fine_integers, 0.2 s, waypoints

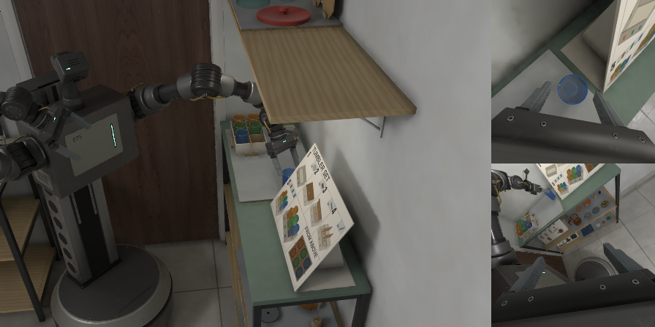R 290 -135 1203, 36 58 -73, 55 -77 -34, 110. L 649 467 933, 46 -8 -88, -16 -99 0, 80. Base. Camera 1446 -754 1964, -52 63 -57, 77 64 0
28963,-13460,120288,-24479,-6202,-7197,11000,64906,46721,93303,30016,-2469,7471,7994,0,0,0

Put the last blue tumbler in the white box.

28989,-13442,120281,-24482,-6204,-7194,11000,65968,46550,91082,30013,-2468,7496,7994,-11,-3,-2
